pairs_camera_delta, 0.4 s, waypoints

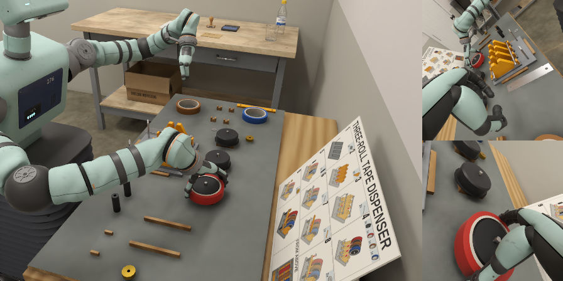R -16 131 877, -4 84 55, 86 -25 44, 81, tips 12 -14 101, 18 97 100, 3 94 103. L -97 -217 1157, -5 84 54, -7 -54 84, 9, tips 14 -24 90, 15 -54 92, 5 -37 63. Base. Camera 621, 5 -84 -54

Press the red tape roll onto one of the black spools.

R: position x=+1 y=-3 z=-3 rotation rx=-0.4 ry=-0.2 rz=+0.2 grip=-1 thumb thumb_x=+0 thumb_y=-2 thumb_z=-1 index index_x=+0 index_y=+1 index_z=-1 middle middle_x=+0 middle_y=+1 middle_z=-1 | L: position x=+2 y=+1 z=+0 rotation rx=+0.1 ry=+0.0 rz=+0.0 grip=+1 thumb thumb_x=+0 thumb_y=+0 thumb_z=-1 index index_x=+0 index_y=+0 index_z=+0 middle middle_x=+0 middle_y=+0 middle_z=+0 | base forward=+0 left=+0 turn_left=+0.0
